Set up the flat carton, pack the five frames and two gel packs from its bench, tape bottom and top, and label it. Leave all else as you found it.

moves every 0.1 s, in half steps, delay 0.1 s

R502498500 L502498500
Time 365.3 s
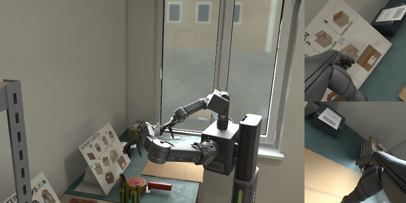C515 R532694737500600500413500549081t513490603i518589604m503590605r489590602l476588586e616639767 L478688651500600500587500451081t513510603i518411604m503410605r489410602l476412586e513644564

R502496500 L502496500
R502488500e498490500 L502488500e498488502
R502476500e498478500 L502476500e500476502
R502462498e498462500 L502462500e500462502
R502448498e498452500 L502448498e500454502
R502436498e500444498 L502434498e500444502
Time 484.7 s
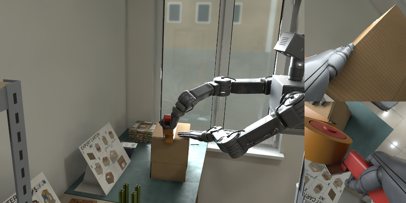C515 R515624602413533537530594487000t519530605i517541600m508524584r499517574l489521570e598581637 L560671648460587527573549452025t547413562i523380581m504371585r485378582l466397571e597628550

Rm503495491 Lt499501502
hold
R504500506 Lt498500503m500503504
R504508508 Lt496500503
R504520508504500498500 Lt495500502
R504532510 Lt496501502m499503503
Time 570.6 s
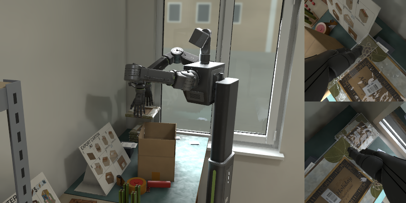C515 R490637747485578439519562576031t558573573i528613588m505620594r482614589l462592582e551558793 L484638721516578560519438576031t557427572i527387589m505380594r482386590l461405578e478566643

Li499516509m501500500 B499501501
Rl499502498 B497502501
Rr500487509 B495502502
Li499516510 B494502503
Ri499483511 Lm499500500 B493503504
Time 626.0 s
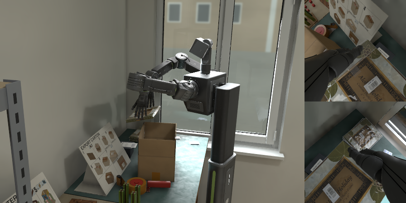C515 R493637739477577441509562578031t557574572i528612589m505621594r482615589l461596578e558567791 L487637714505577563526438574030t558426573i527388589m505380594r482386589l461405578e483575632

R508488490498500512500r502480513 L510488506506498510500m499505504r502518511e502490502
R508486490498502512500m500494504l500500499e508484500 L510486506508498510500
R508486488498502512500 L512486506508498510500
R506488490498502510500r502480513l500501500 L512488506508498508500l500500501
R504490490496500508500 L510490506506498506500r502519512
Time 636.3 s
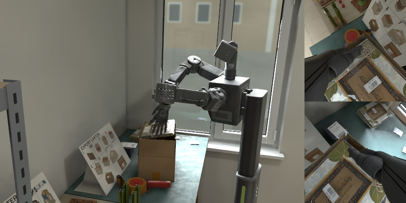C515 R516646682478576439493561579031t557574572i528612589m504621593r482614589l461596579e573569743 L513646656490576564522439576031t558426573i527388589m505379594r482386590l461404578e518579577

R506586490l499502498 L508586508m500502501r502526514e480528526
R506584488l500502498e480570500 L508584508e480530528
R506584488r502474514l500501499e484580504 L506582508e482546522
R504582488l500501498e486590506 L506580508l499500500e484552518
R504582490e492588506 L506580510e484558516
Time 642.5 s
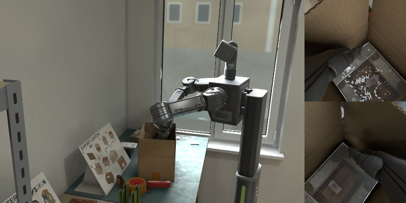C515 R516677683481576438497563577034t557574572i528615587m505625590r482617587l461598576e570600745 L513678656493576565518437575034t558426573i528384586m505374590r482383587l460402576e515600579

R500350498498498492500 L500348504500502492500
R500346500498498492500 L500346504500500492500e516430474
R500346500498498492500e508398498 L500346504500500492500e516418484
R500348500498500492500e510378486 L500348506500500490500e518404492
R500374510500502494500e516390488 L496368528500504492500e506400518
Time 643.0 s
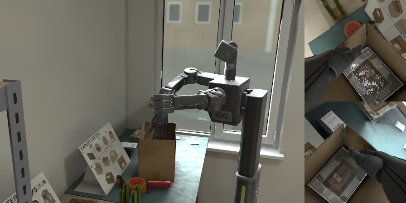C515 R516648683485576437500564577034t557574572i528615587m505624591r482617587l461598576e572582747 L513649656497576565514436576034t558426573i528384586m505374590r482383587l460402576e518585574

R504408524e520422500 L488394556502506494500e494408548
R506450544504504500500 L482430588504508496500e476428582
R506482560506506504500 L478460614506508498500e468446604
R506502562508506506500 L480484614506508498500
R506510556508506506500 L486500598
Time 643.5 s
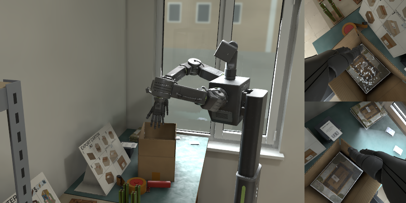C515 R516638691483578439502562579034t557574572i528615587m505624591r482617587l461598576e576571749 L509635672503575566516434574034t558426573i528384586m505374590r482383587l460402576e515571589

R506508536 L492504566
R504504518
L502500512
hold
hold
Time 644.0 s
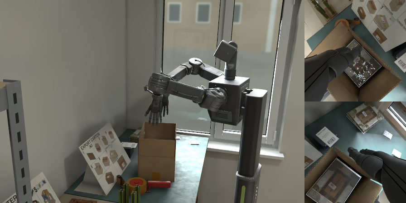C515 R516639696481579442503560580034t557574572i528615587m505624591r482617587l461598576e578571751 L508635680504574567516433573034t558426573i528384586m505374590r482383587l460402576e512570596

hold
hold
B504498499
B513494496
B523488493
R498502510 L498502510 B533483490
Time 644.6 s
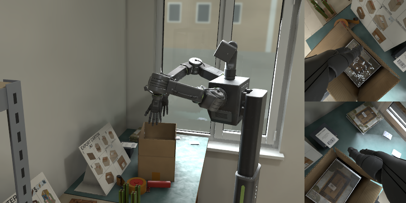C515 R515638698480579442503559580034t557574572i528615587m505624591r482617587l461598576e576571756 L507635683504573568517433572034t558426573i528384586m505374590r482383587l460402576e509570602

B541480487
B546477485
B548475485
B548475485
B546477486
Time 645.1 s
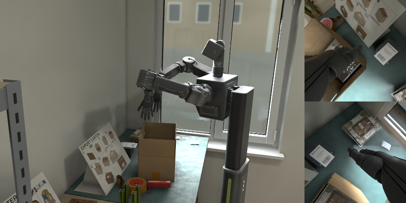C515 R502639727478579443507560580034t557574572i528615587m505624591r482617587l461598576e567571782 L493636712508574567520433572034t558426573i528384586m505374590r482383587l460402576e492570631

B541479487
B535483489
B526487492
B516492495
hold
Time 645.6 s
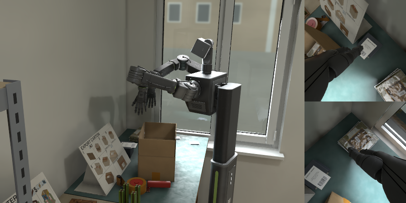C515 R494639750475579443510560579034t557574572i528615587m505624591r482617587l461598576e562571799 L485636736511574566523433571034t558426573i528384586m505374590r482383587l460402576e481570651

hold
hold
hold
hold
hold
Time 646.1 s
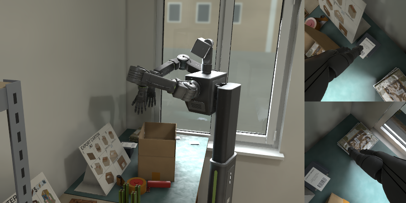C515 R495638749475579444510560580034t557574572i528615587m505624591r482617587l461598576e562571799 L485635734511574567523433570034t558426573i528384586m505374590r482383587l460402576e481570651

hold
hold
hold
hold
hold
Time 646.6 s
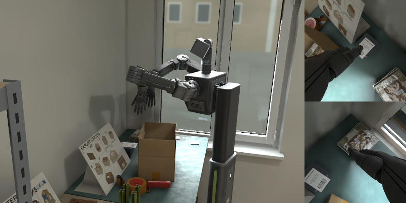C515 R495639750475579444510560579034t557574572i528615587m505624591r482617587l461598576e562571799 L485635735511574567523433571034t558426573i528384586m505374590r482383587l460402576e481570651

hold
hold
hold
R504500500 L504500500
R504510500e498514500 L504510500e500512502
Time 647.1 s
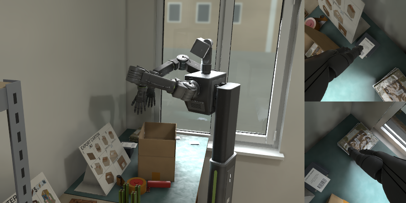C515 R494639750475579444511560579034t557574572i528615587m505624591r482617587l461598576e562571799 L485635735511574567523433571034t558426573i528384586m505374590r482383587l460402576e481570651

R504528500e498532500 L504528500e500530502
R502548500e498550500 L502548500e498548502
R502562500e496560500 L502562500e498560504
R502564500e498562500 L502564500e498562504
R504562500e498562500 L504562500e498562502
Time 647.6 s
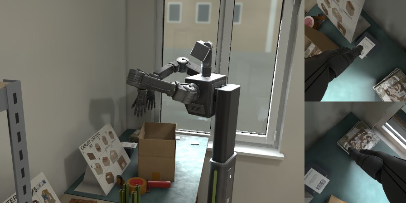C515 R494646750475579444510560579034t557574572i528615587m505624591r482617587l461598576e561579799 L485643735511574567523433571034t558426573i528384586m505374590r482383587l460402576e481578652

R504560500e498562500 L504558500e500560502
R504554500e500560500 L504554500e500558502
R504544500e502554500 L504542500e502552500
L502526500
hold
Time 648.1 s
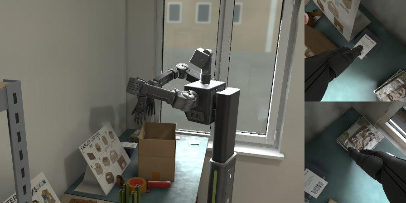C515 R495657750475579444511560579034t557574572i528615587m505624591r482617587l461598576e562590799 L485654735511574567523433571034t558426573i528384586m505374590r482383587l460402576e481589651

hold
hold
R504502502 L504502504
R504508518504502502500 L504510524
R506516538506502504500 L504520550500502500500
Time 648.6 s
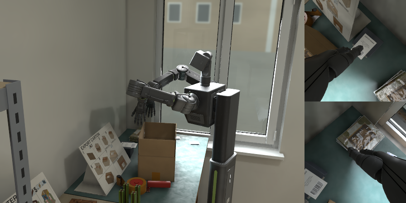C515 R495658750475579444510560580034t557574572i528615587m505624591r482617587l461598576e562591799 L485655736511574567523433571034t558426573i528384586m505374590r482383587l460402576e481590652

R506526566510504504500 L504536580498504498500
R508536590512504504500 L506550604496504498500
R508546608512504504500 L508564614496504498500
R511552620510504502500 L510572614496504498500
R511556626508504500500 L512574606496502496500
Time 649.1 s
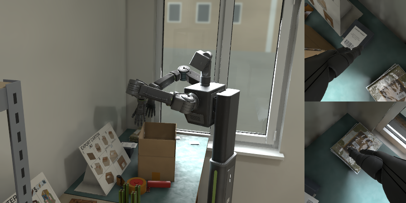C515 R495666767472582450511555583034t557574572i528615587m505624591r482617587l461598576e567594805 L485665754514575564524435572034t558426573i528384586m505374590r482383587l460402576e480594673

R511556628504504498500 L512572598
R509554628498504494500 L510566590498502496500
R509554630494504492500 L508562584498502496500
R509554632490504490500 L508556580
R511552632486504488500 L506552576498500498500
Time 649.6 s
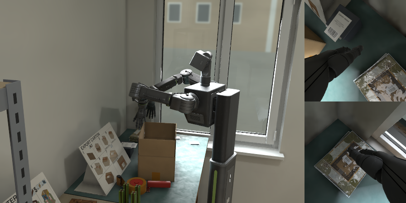C515 R496677793474582449515555582034t557574572i528615587m505624591r482617587l461598576e574602813 L486678772517577562523436573034t558426573i528384586m505374590r482383587l460402576e483604693

R511550634484504488500 L506546572500500498500
R511548630482502486500 L504540568500502496500
R508542614482502488500 L504532556
R506534588484502490500 L502524544
R506520554 L502514526
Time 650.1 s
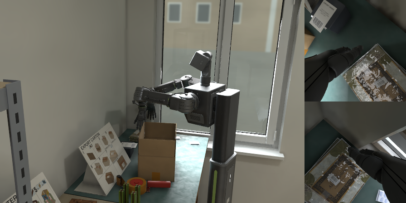C515 R497686817480577440522563574034t557574572i528615587m505624591r482617587l461598576e574614813 L487686786519577561522436573034t558426573i528384586m505374590r482383587l460402576e489613705

L502506512
R502502508500500498500
hold
L500498498500500500500
hold
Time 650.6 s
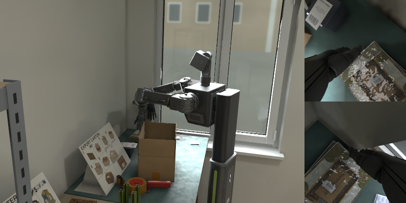C515 R498687821481577438523564573034t557574572i528615587m505624591r482617587l461598576e572616812 L487687787519576562522436573034t558426573i528384586m505374590r482383587l460402576e491614707

R502498496
hold
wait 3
R500498496 L500500494
R500498494
L500498494
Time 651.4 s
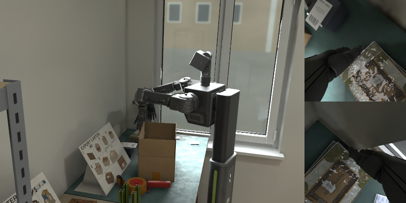C515 R498687820481577439523564573034t557574572i528615587m505624591r482617587l461598576e572616812 L487687787519577561522436573034t558426573i528384586m505374590r482383587l460402576e491614707

hold
hold
hold
R502512498m500498501r500499500l500499501 L500514498i500502502m500498497r500503503l499498498
R500528500500502500500i499498502m500496503r500497503l500498502 L498530500500502500500i500503503m500503503l500501500
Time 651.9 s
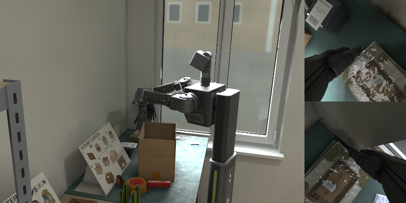C515 R497687820481577439523564573034t557574572i528615587m505624591r482617587l461598576e572616812 L487687787519577561522436573034t558426573i528385587m505374589r482384587l460401576e491614707

R498550500m500497503 L498552502m500505505l500501500
R498566500500502502500i500498502 L498566502
R500576500i500501498m500498502r500500499l500501498 L498576500m500499498l501502502
R500574498t499501500i500500499m500496503r500499500l500500499 L500576500m500498498
R500562492t498502499i500498501m500494504r500497502l500498501 L504562502
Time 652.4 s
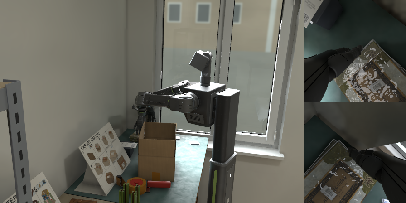C515 R497700821480576438523565573031t557574572i527614588m505619595r482614589l461596577e569624809 L486700788520577561523436573030t558426573i528387589m505379595r482386590l461404577e493623710

R498546486t501500500i500499501m500501499r500500501l500499501 L506546506m500498497l500501501
R496526480i500499501 L508526514
R494512474r500501499 L510512520
R496504474 L510502520
R496500476 L508500516i500499499m500493493
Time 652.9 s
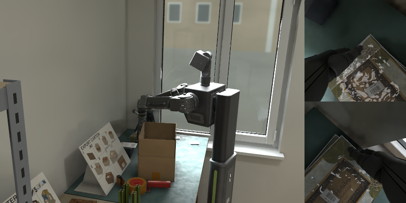C515 R496706818480576439523564573031t558574573i527613588m505620594r482614590l461595578e568627807 L487706791520577561523436573031t558426573i528387589m505379594r482386589l461405578e498628714

Rr500500499 L506500510t499500500i500501501m500495494r500502502l500501501
Rr499499499 Lt498499500i499503503m500499498r500504504l500502501
Ri500497503r499499500 Li499507506m500502501r500508506l501503502
Rr499498500 L504498502t497497499m500502502
Ri500496504r499498500 Lt497498499i500507505m500506505l501504503
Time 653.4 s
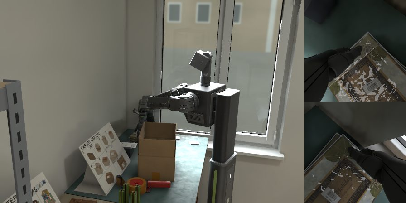C515 R496706817481577439523564574032t558574573i527615587m505621593r482616588l461595578e567627807 L487706792520577560523437574032t556425573i527385587m505376591r482384588l462407580e499628715

Ri500495504r499497499 Lt502501500i500503502m500503503r500502502l499497498
Ri500495505r499498499 Li500503503r500503503
R500494490i500494505m500498502r499498498 L504494502i500503503
R500482490i500493506r500499499e494488498 L504482500i500505505m500502502r501505504e496504496
R500470492r500498501 L504470500i500506505r501506505e492498492
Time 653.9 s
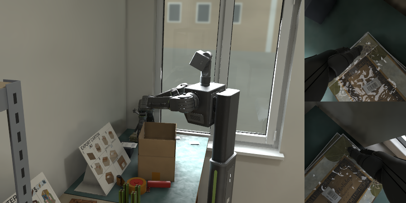C515 R495705816480577439523564573033t558574573i528616586m505622593r481616585l461595578e567627807 L488705792520577560523437574033t558426573i527384586m505378592r482383587l461405578e499628715

R500460492i499491507m500497503r501497503 L504462500i500507506m500503503r501506506
R502462492m499496503 L504462500r501506506
R502472490498500500500i499490508r501496504 L504472502i500507506r501507506
R500484490m499496503r501496505 Li500508506m500503502
Ri499490508 Lr500507506
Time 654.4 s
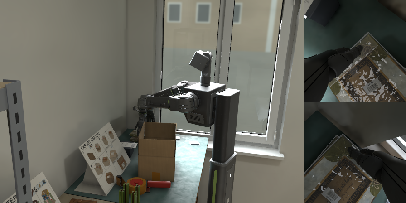C515 R496700817480577440524563573032t558574573i528615587m505621593r482615586l461595578e568622809 L488700792519578560523437574031t558426573i528386588m505379594r482384588l461405578e497626713

Ri499489508r501495506 Li500508506r500508506
hold
Ri499489508 Li500508506
R498494488i499489508r501495505 L504494502r501508506
R498486488i499488508e494496494 L504486502i499509507r501509506e504494504
R498472488r501494505e494482494 L504472502e504480504
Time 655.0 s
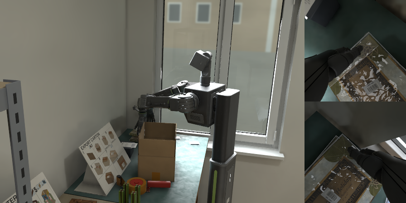C515 R496699817481577440524563574031t558574573i528614588m504620594r482615589l461595578e568622809 L487700792519578560523437574031t558426573i528386588m505379594r482385589l461405578e497625713

R498456488i499488509r501494505e496464496 L506454504m499502502r501509507e506464502
R500440486e496450498 L506438504i499509507e504450502
R500432486m500498502e498444498 L506430504e502442502
R500436486i498488509r501494505e496448496 L506434502i500510508e502446502
R498438486i498487509e494448496 L506436502r501510507e504446504
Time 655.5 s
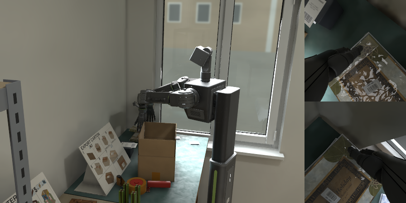C515 R496689817480578440524563574031t558574573i528614588m505620594r482615589l461595578e569612809 L487689792519578560523437574031t558426573i527386588m504379594r482385589l461405578e496616713

R498440488e494450494 L506440504m500502502e504448504
R498446488r501493505e494454494 L506446504i499511507r500510507e506452504
R498444486m500498501e494454496 L506444504e506452504
R500444486e494454496 L506444504m500502501r500510508e506452504
R500444486m500499501e494452494 L506444504e506452504
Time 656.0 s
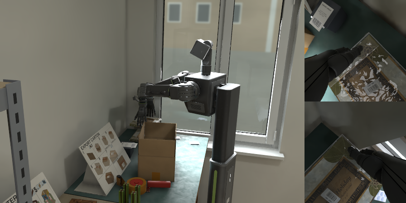C515 R496678817481578440524563574030t558574573i527613589m505620595r482614590l461595578e569601809 L487678792519578560523437574030t558426573i527387588m505380595r482386589l461405578e496605713

R498442486i498487509e494450494 L506440504i500510508e506448504
R498444486m500499501e494452494 L506442504i500510508r501510507e506450506
R498446486e494454494 L506444504m500501501e506452506
R498456486e492460492 L506454504e508460506
R498470486e492474490 L506468506r501510507e510474506
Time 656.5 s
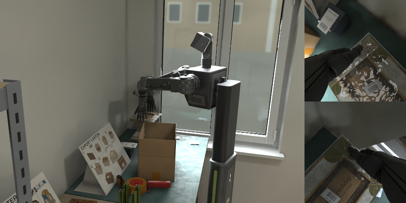C515 R496668817480578440524563574030t558574573i527613589m505620595r482614590l461595578e569591809 L487668792519578560523437574030t558426573i527387589m505380595r482386590l461405578e496594713

Rm500499500 Li500511507m500501500e510488506
Ri499486509r501493506 Lm501500500
Rm501500500 Lm501500500
R498496484 L506496504m500499500
Ri498486509
